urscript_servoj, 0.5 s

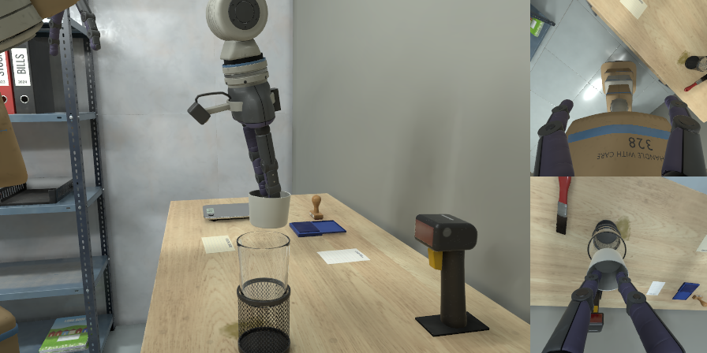R joints 122 -6 103 132 70 6 90, 297 -460 259, 24 -1 -97, 56 82 13, 21, tips 0 -34 157, 0 3 155. L joints 159 -15 -114 74 -65 75 -88, 285 -9 491, 0 0 -100, 0 -100 0, 126, tips 0 75 146, 0 -74 147. Torso joints 674. Camera -177 -787 375, 81 56 -18, 57 -82 -1
servoj([2.1238, -0.1094, 1.7936, 2.2962, 1.2186, 0.0969, 1.5758]) # right
rq_move(212) # right
set_thumb([0.000, -0.034, 0.157]) # right
set_index([0.000, 0.003, 0.155]) # right
servoj([2.7747, -0.2696, -1.9920, 1.2880, -1.1284, 1.3158, -1.5312]) # left
rq_move(0) # left
set_thumb([0.000, 0.075, 0.146]) # left
set_index([0.000, -0.074, 0.147]) # left
set_torso([0.674])

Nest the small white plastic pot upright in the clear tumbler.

servoj([2.0657, -0.0764, 1.8338, 2.3213, 1.2162, 0.0135, 1.5240]) # right
rq_move(188) # right
set_thumb([0.000, -0.040, 0.157]) # right
set_index([0.000, 0.016, 0.157]) # right
servoj([2.7751, -0.2712, -1.9926, 1.2867, -1.1281, 1.3167, -1.5311]) # left
